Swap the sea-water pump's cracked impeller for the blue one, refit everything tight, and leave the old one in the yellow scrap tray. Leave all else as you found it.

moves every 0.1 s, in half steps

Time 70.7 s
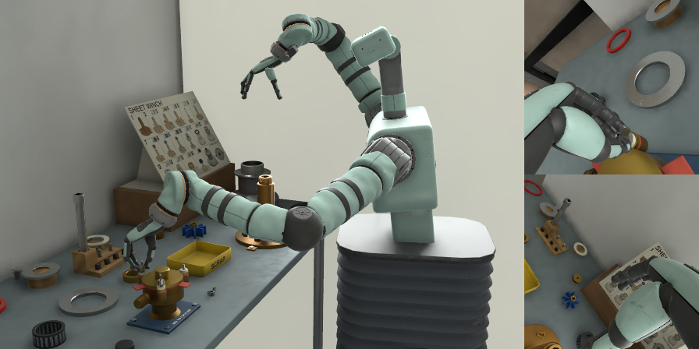C515 R497556675500600500402500520081t513490603i518589604m503590605e552520739 L428637574500600500597500524007t513471605i518452606m503452605e517607548

L502494500m500503499
L502488500i500507498
L502478500
L502470502
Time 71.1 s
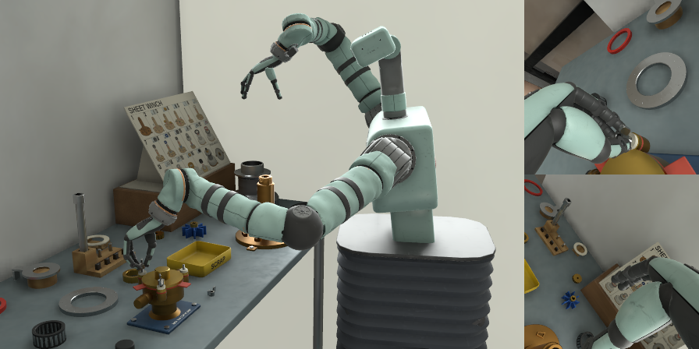C515 R497556675500600500402500520081t513490603i518589604m503590605e552520739 L428635574500600500597500524006t513471605i518452606m503452606e517606548

L503464514500506500500
L504462537500516500500
L506478561500524500500
L504506579500528500500
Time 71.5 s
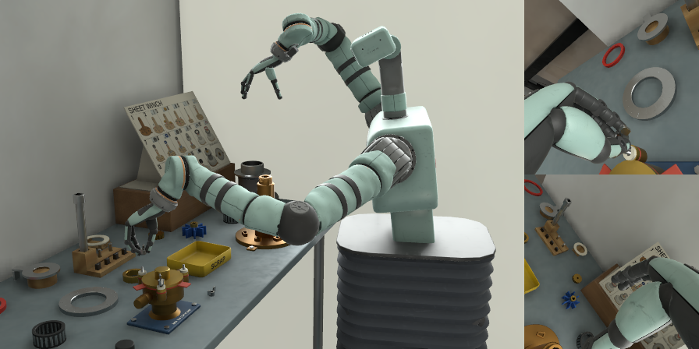C515 R497556675500600500402500520081t513490603i518589604m503590605e552520739 L428629581500600500599500514006t513471605i519452606m503452606e515604549

L504540579500530500500
L504568561500530500500
L505584547502528500500
L504586543502528502500
